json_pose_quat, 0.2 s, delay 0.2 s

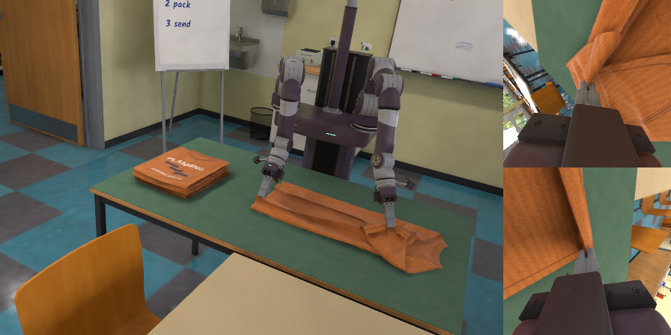R 503 -57 52, 66 0 -76, 76 0 66, 4. L 484 422 90, 48 40 -78, -79 -19 -58, 4. Base. Camera 1861 523 820, -83 -39 -41, -46 88 10
{"right": {"position": [0.503, -0.057, 0.052], "rotation": [0.248, 0.662, 0.663, 0.246], "gripper": 0.004}, "left": {"position": [0.484, 0.422, 0.090], "rotation": [0.319, -0.766, 0.551, -0.081], "gripper": 0.004}, "base": [0.000, 0.000, 0.000]}

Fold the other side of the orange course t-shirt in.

{"right": {"position": [0.486, -0.057, 0.043], "gripper": 0.006}, "left": {"position": [0.446, 0.423, 0.073], "rotation": [0.300, -0.803, 0.504, -0.100], "gripper": 0.005}}
